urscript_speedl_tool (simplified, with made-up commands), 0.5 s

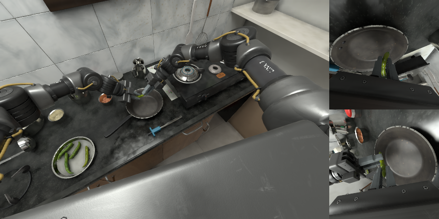R -109 571 468, -65 70 -29, 62 72 32, 11. L -158 601 465, 51 80 30, 4 -38 93, 13. Base. Head -17 58. Camera 681, 0 85 53, 100 0 0

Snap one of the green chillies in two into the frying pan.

right: speedl(in_tool([0.013, 0.016, 0.016, -0.26, 0.00, 0.01]), a=5)
right: rq_move(236)
left: speedl(in_tool([0.015, 0.007, -0.005, 0.16, 0.22, 0.02]), a=5)
left: rq_move(233)
set_base([0.000, 0.000, 0.000])
set_head([0.00, 0.00])
